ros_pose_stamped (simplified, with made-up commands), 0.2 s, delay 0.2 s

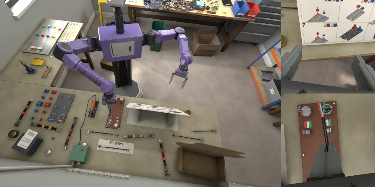R 553 -176 101, 38 -10 -92, -24 -97 0, 5. L 492 371 179, 65 -46 -60, -58 -82 0, 94. Base. Camera 964 -84 1057, -45 15 -88, 22 97 6
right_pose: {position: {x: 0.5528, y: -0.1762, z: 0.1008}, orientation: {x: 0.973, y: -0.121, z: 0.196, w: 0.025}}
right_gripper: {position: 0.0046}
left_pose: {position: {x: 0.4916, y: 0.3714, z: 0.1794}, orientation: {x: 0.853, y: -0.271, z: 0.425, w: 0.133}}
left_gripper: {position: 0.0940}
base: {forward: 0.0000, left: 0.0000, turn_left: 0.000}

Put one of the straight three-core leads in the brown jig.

right_pose: {position: {x: 0.5537, y: -0.1748, z: 0.0771}, orientation: {x: 0.966, y: -0.168, z: 0.195, w: 0.035}}
right_gripper: {position: 0.0000}
left_pose: {position: {x: 0.4918, y: 0.3710, z: 0.1794}, orientation: {x: 0.853, y: -0.271, z: 0.425, w: 0.133}}
